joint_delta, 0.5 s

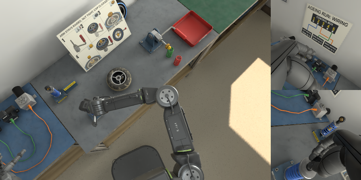R joints 96 16 -100 95 73 -50 38, 516 91 171, 0 0 -100, 65 76 0, 4, tips 12 32 104, 18 45 103, 4 52 106, -11 50 103, -23 46 92. L joints 47 116 -19 142 68 -66 143, 414 371 418, 79 -29 -54, -32 -95 5, 81, tips 13 10 103, 18 -89 104, 3 -89 105, -11 -90 102, -24 -88 86. Torso joints 705. Base. Camera 247 -73 1125, 27 -11 -96, -41 -91 -1

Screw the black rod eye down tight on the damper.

R523418481498367288962496t504529484i499492496m500484492r501494498l500500500 L493496508500499495502500 B500500500
